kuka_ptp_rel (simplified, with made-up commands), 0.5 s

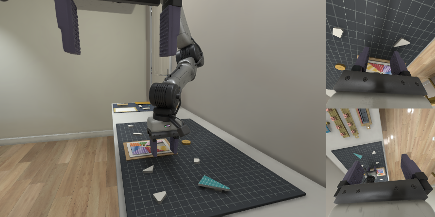R joints 55 -7 -51 53 36 -96 44, 600 50 338, 0 0 -100, 0 -100 0, 94. L joints 2 25 -43 89 20 -74 42, 314 187 59, 0 0 -100, 5 -100 0, 54. Torso joints 711. Base. Camera 821 32 314, -93 28 -22, 28 96 1

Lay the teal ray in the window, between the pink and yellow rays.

R: PTP_REL {A1 -0.07, A2 -0.01, A3 -0.02, A4 -0.04, A5 -0.02, A6 0.08, A7 -0.01}
L: PTP_REL {A1 8.29, A2 -6.56, A3 15.45, A4 -17.82, A5 1.11, A6 0.64, A7 22.00}
